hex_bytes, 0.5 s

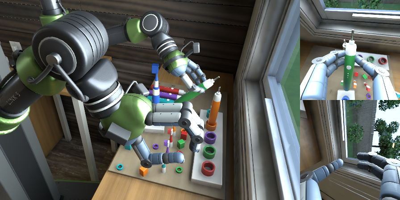R 68 282 243, 88 42 -20, 42 -90 -5, 29, tips 0 -24 129, 12 23 131, -12 23 131. L 166 400 616, 72 69 -5, -17 11 -98, 18, tips 0 18 145, 12 -17 146, -12 -18 146. Base. Camera 623, 1 60 80, 100 -1 0

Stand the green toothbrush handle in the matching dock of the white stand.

800800800800800800C3C800800800800800800800800800981BA47937E4C8575CF8A800800800800800800800800800800800800
